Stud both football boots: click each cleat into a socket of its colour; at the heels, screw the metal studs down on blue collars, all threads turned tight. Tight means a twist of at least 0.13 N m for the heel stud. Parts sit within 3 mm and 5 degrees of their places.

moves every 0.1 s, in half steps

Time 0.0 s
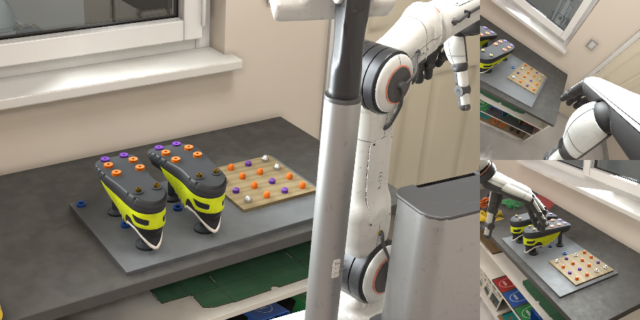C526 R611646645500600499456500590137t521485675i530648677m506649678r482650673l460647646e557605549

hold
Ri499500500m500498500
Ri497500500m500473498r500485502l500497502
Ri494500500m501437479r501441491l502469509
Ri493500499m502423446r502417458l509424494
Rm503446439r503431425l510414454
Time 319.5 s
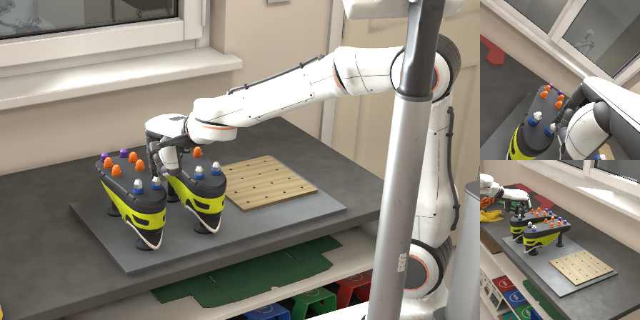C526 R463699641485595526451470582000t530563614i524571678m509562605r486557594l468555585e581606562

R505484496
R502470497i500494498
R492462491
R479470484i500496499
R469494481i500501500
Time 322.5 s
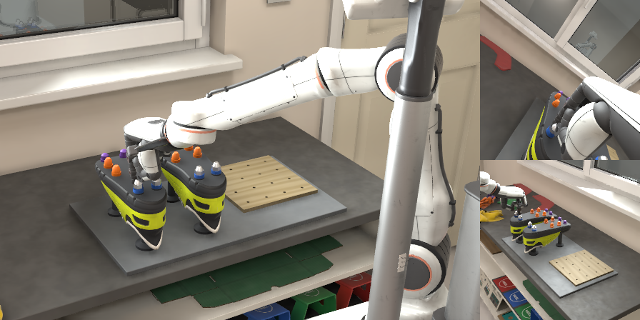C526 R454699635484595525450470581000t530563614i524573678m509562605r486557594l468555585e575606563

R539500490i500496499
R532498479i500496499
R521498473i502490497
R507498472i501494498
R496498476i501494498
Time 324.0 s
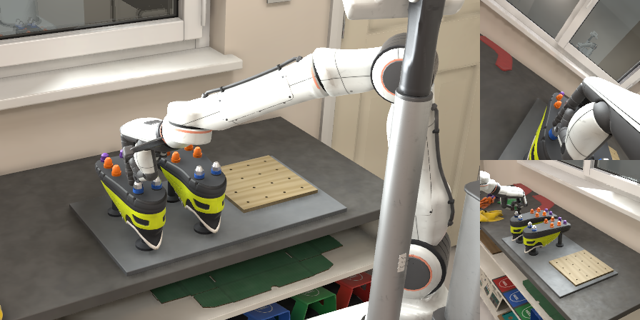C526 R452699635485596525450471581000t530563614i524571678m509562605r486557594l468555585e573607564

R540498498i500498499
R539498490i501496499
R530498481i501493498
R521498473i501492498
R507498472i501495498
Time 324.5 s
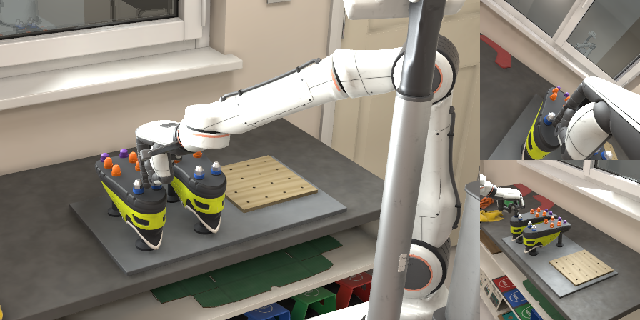C526 R460699631484595526450470581000t530563614i524568677m509562605r486557594l468555585e581606561

R496498476i501495498
R483500486i500501500
R471500495
R468500503
R467498507i499502501
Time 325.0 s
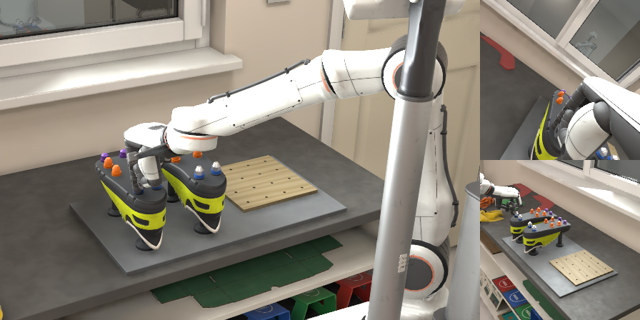C526 R453699628485596525450470581000t530561614i526562675m509562605r486557594l468555585e576606562

R472498516
R482498526i499505502
R496498528i499507502
R507496523
R522498514i500502501
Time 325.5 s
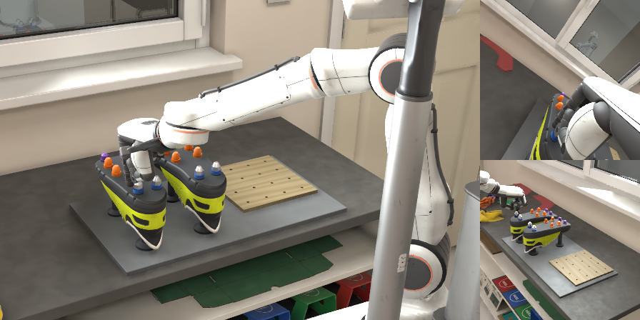C526 R450699634485596525450471581000t530563614i525567676m509562605r486557594l468555585e572607564

R534498509i499503501
R535498510
R527498511i500498499
R515498509i500497499
Ri500498499
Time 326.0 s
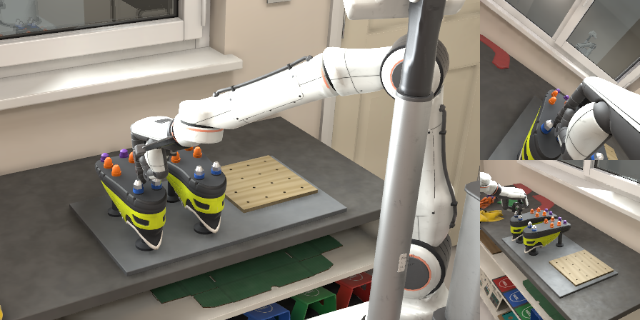C526 R456699637484595525450470581000t530563614i524569677m509562605r486557594l468555585e577606563

hold
Ri500499500
R502500497i500498500
R508500486500502500500i500499500
R514500475
R517498472
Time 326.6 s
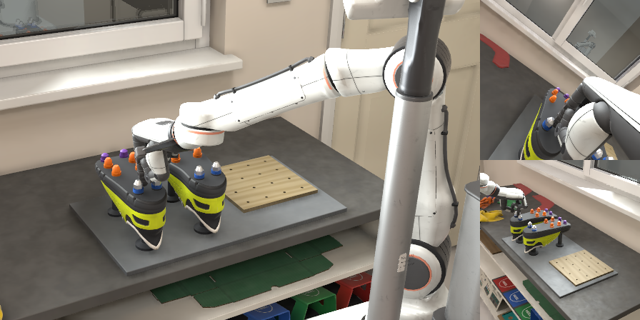C526 R458699634485595526451470582000t530563614i524571678m509562605r486557594l468555585e578606562

R515498471
R505498474
R494498478i500497499
R483500486i500499500
R469500494
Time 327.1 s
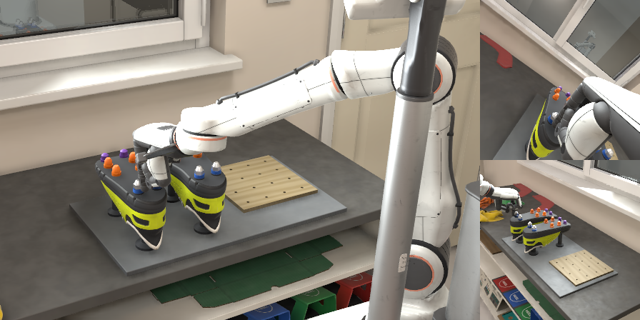C526 R458699628485595526451470582000t530563614i525566676m509562605r486557594l468555585e579606561

R463500502
R467498507
R474498518i499504501
R482498526i499504502
R495498529i499504501
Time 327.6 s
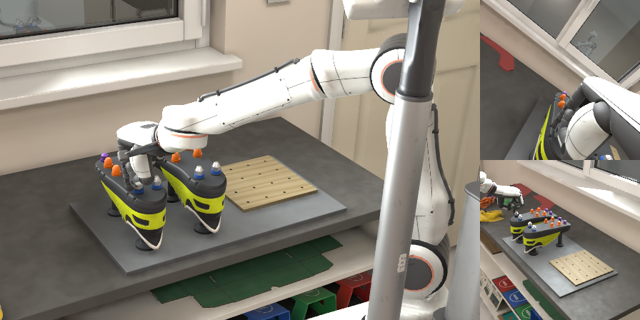C526 R450699630485596525450471582000t530562614i525565676m509562605r486557594l468555585e572607563

R507498523i499504501
R523498513i500501501
R533498506
R540498498i500499500
R539498490i500496499
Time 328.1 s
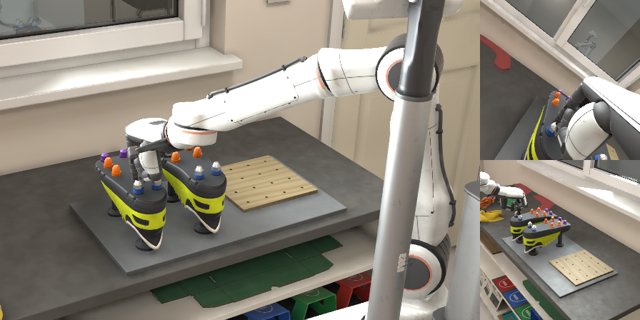C526 R455699635485595525451470582000t530563614i524573679m509562605r486557594l468555585e576606563

R532498479i501493498
R521498473
R507498472i501492498
R494498475
R481500485i500501500
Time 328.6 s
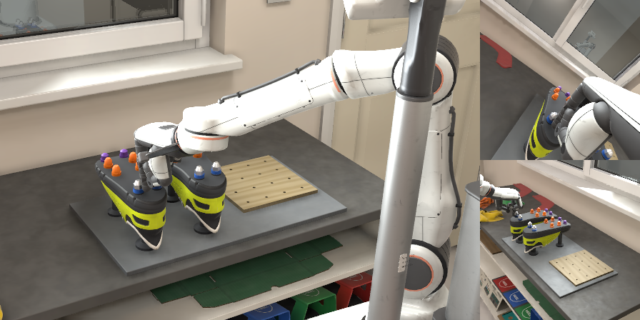C526 R459699629484595526451470582000t530563614i525564675m509562605r486557594l468555585e580606561

R472500496i500502501
R468500503i499503501
R467498507i499505502
R472498516i499508503
R483498525i499508503
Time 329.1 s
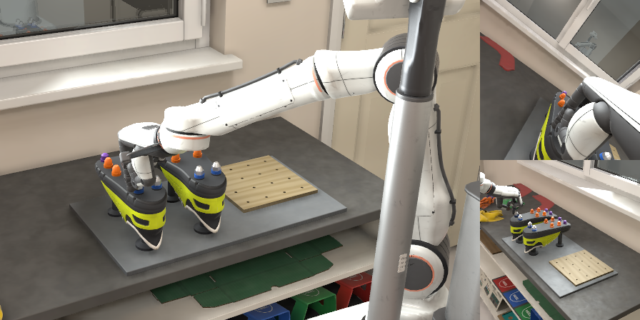C526 R450699630485596525450471582000t530563614i525566676m509562605r486557594l468555585e573607563

R496498528i499503501
R507496523
R522498514i500499500
R536498505i500499500
R540498498
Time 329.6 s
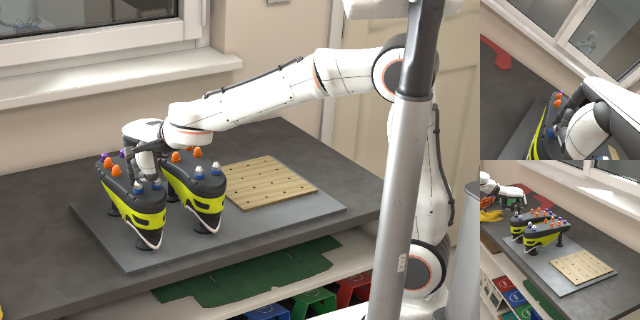C526 R453699635485596525450470582000t530563614i524572678m509562605r486557594l468555585e574606563

R539498490i501495499
R530498478i501495498
R519498472i501493498
R507498472i501493498
R496498476
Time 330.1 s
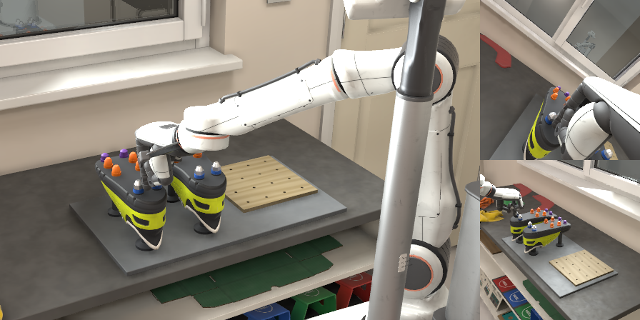C526 R459699630484595526451470582000t530563614i525566676m509562605r486557594l468555585e581606561

R483500486i500501500
R472500496
R468500503
R467498507i500501501
R472496516i499503502
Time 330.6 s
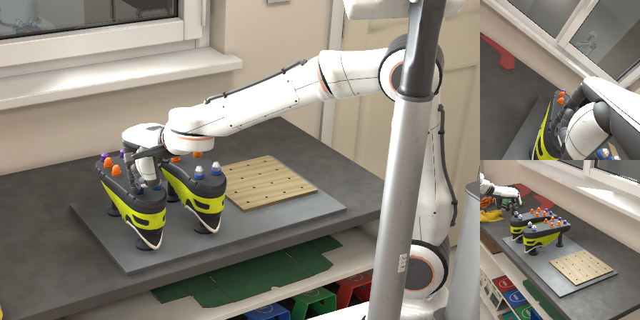C526 R452699629485596525450471582000t530563614i526562674m509562605r486557594l468555585e574606562

R482496524i499504502
R496498525i499505502
R507498523i500503501
R523498516i500501500
R534498509
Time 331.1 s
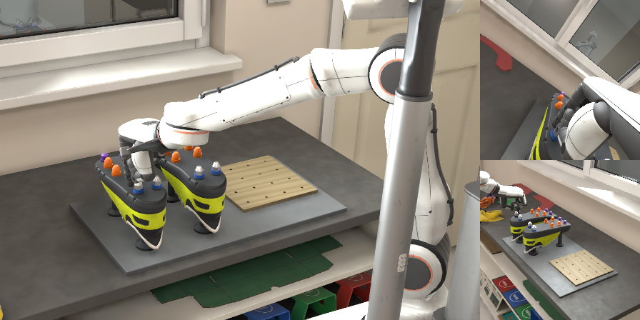C526 R451699634485596525450471582000t530563614i525568677m509562605r486557594l468555585e573607564

R534498509
R529500512i500499500
R518500506
R507498501i499500500
hold
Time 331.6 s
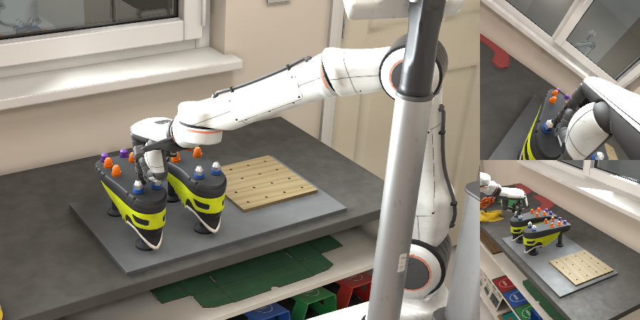C526 R456699636485596525451470582000t530563614i524568677m509562605r486557594l468555585e576606563

Ri500499500
R504498498
R509498489
R516496479
R518496474
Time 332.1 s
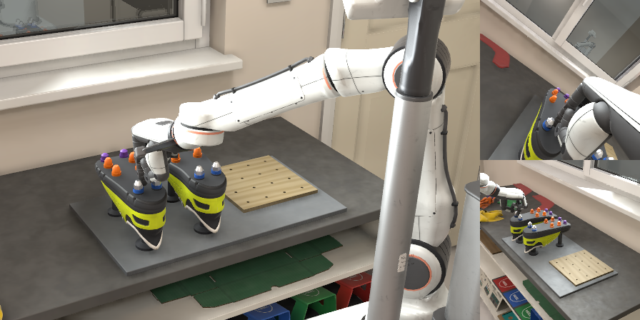C526 R458699635485595526451470582000t530563614i524571678m509562605r486557594l468555585e578606562

R517498472i500497499
R507498472
R496500476i501496499
R481500488
R470500497
